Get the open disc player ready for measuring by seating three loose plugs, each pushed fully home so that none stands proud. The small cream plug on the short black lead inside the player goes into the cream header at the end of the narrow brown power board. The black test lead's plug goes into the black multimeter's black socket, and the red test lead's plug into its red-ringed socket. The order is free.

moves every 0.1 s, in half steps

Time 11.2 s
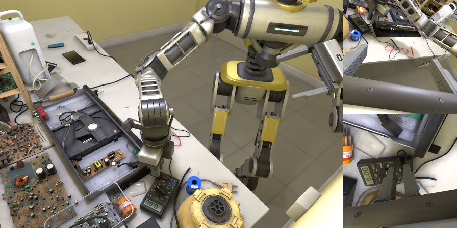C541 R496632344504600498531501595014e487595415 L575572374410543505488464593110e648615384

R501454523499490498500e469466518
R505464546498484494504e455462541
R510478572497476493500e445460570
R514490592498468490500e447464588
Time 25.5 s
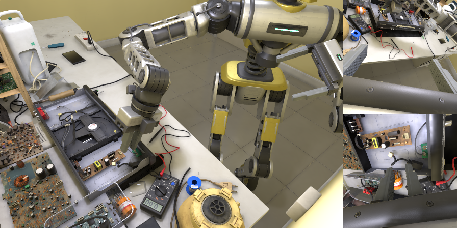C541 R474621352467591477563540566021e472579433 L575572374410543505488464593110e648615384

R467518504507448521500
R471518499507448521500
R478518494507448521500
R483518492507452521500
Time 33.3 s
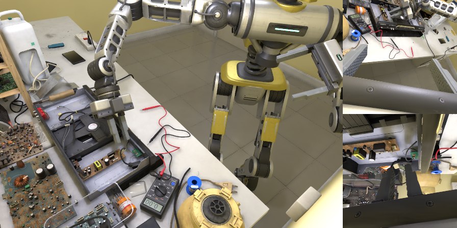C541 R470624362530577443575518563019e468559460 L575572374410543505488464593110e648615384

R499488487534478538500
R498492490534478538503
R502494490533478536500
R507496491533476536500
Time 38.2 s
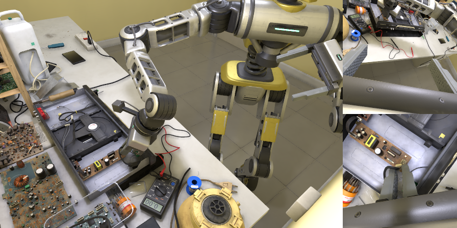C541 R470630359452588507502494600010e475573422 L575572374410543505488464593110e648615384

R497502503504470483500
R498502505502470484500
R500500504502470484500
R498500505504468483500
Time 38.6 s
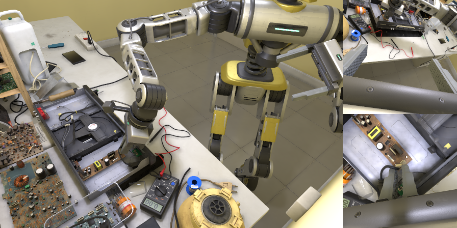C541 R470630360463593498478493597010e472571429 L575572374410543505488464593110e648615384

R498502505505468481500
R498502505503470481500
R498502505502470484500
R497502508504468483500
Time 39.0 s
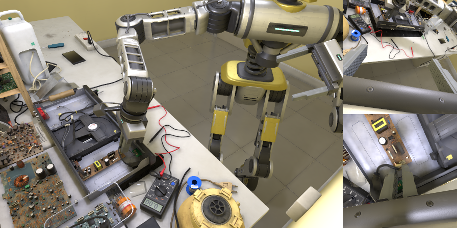C541 R469630361477597493455495589010e470570434 L575572374410543505488464593110e648615384

R494502507504468483500
R494502507504470483500
R494504507502474484500
R496504506501478487500
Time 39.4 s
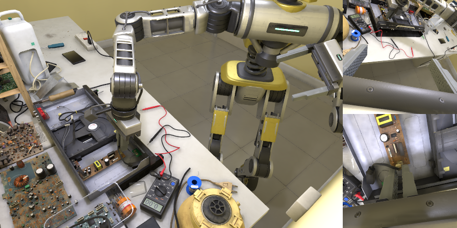C541 R468631362490599492437500578010e469569438 L575572374410543505488464593110e648615384

R495504504502482490500
R499504503502490495500
R501504502
hold
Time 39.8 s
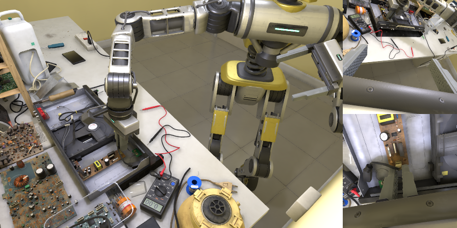C541 R468632363494600492432502574010e469569439 L575572374410543505488464593110e648615384

R500502500
hold
R500500500500498500500
hold
R500500500500500500500
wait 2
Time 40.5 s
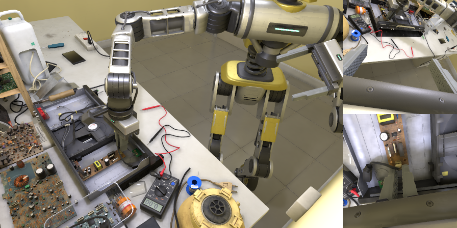C541 R468632363494600492432502573010e469569439 L575572374410543505488464593110e648615384

R502502499
hold
R502504499
R502508499
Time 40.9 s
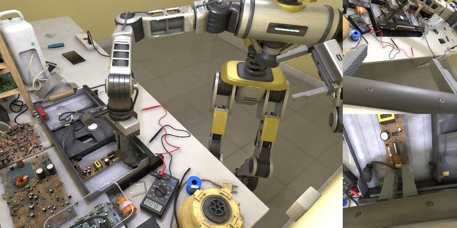C541 R468632363494600492432502573010e469569439 L575572374410543505488464593110e648615384

R500510500
R500508500
R500506500
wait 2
R500508500
R500510500
hold
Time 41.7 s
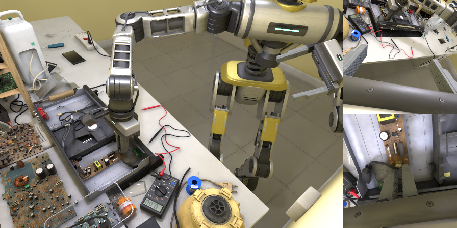C541 R468633363494599492432502573010e469569438 L576572375410543505488464593110e648615384

R500512500
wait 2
R500506500
R500502500
R500500500
hold
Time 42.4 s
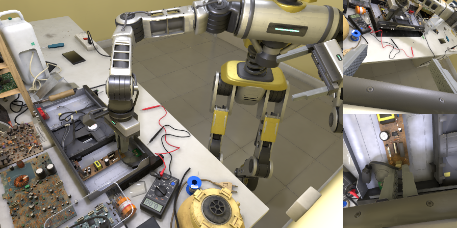C541 R468633363494600492432502573010e469569438 L575572374410543505488464593110e648615384

R497502499
hold
R499506498
R500508500
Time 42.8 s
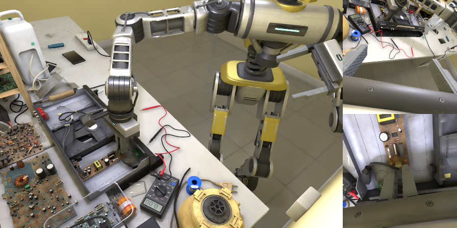C541 R468634362494600492432502573010e469570438 L575572374410543505488464593110e648615384

hold
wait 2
R500506500
R500510500
R500518500
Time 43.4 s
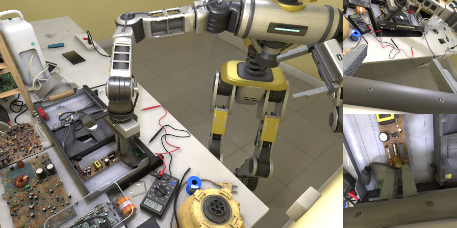C541 R468635362494599492432502573010e469570438 L576572375410543505488464593110e648615384

R500526500
R500532500
R498534501
R498536501
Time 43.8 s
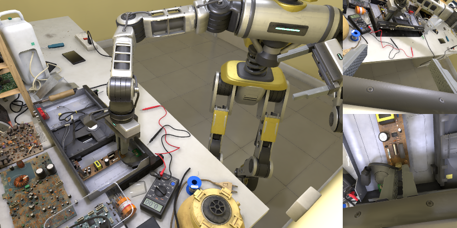C541 R468635362493599491432502574010e469570438 L576572375410543505488464593110e648615384

hold
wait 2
R500528500
R500524500
R500514500502500499500
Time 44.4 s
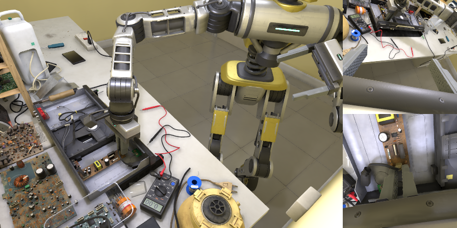C541 R468635362493599491432502574010e469570438 L576572375410543505488464593110e648615384

R500504500500500500500
R500500500
R500496500
hold
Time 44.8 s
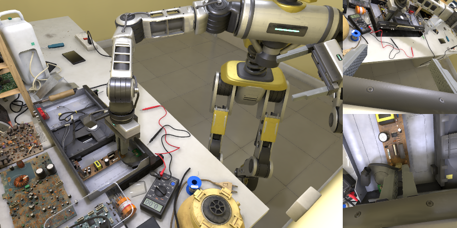C541 R468635362494599491432502574010e469570439 L575572374410543505488464593110e648615384

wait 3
R500498500
hold
R500500500
R500500500498500501510
R500500500498500501504
hold
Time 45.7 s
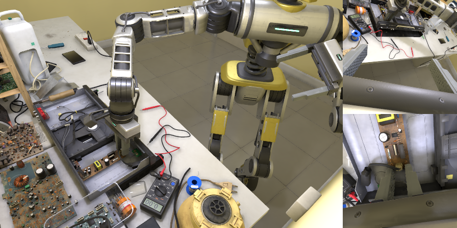C541 R468635362493599490432502574020e469570439 L575572374410543505488464593110e648615384

hold
hold
R500496500
R501488502
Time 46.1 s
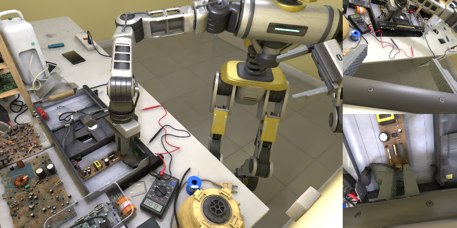C541 R468634362493599490432502574014e469570439 L575572374410543505488464593110e648615384

R498474505
R496462511
R493454518
R488450527
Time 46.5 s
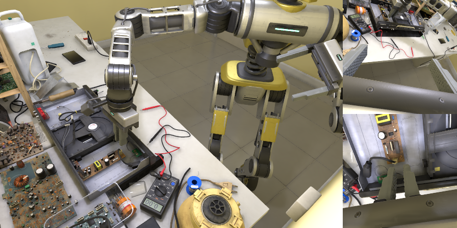C541 R467626366493599490432502574014e468567442 L575572374410543505488464593110e648615384

R483444540
R478440549
R477446547
R481456541
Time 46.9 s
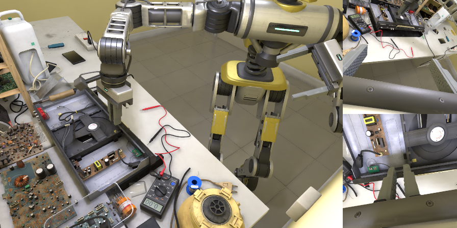C541 R462614375493599490432503574014e467563452 L575572374410543505488464593110e648615384

R485468531
R490480517
R495492509
hold
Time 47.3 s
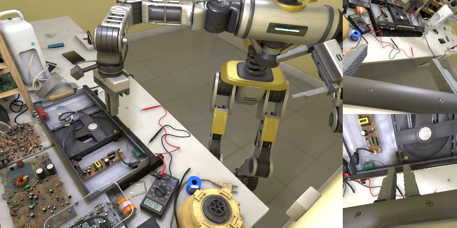C541 R461610379493599490432503574014e467561456 L575572374410543505488464593110e648615384

R500500500
hold
hold
hold
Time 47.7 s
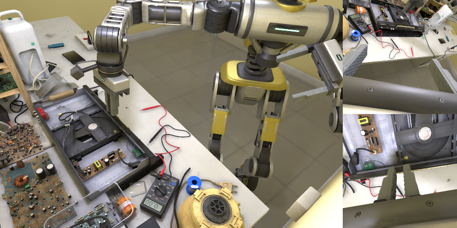C541 R461610379493599490432503574014e467561456 L575572374410543505488464593110e648615384

hold
hold
hold
hold
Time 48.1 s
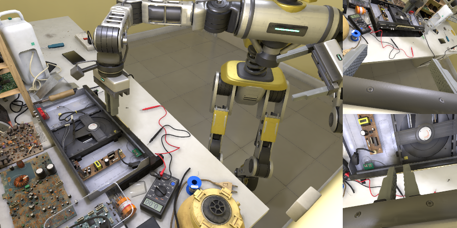C541 R461610379493599490432503574014e467561456 L575572374410543505488464593110e648615384

done
